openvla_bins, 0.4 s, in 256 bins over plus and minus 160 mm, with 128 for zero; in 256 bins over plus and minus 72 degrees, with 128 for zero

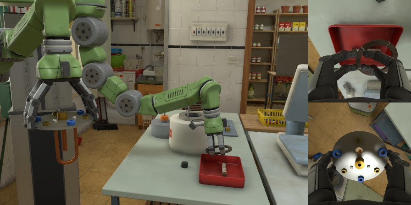R -210 38 642, -1 98 21, 83 -11 55, 126, tips 19 -71 147, 18 72 147, -18 72 146, -18 -71 147. L 242 195 1059, 19 97 16, 22 -20 95, 9, tips 19 14 131, 18 -11 131, -18 -12 131, -18 11 131. Base. Camera 503, 1 -98 -21

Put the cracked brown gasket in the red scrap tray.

128 128 128 128 128 128 226 128 128 128 128 128 128 128 128 128 128 128 128 126 138 137 128 126 128 0 128 128 128 129 128 128 128 128 128 129 128 128 128 128 128
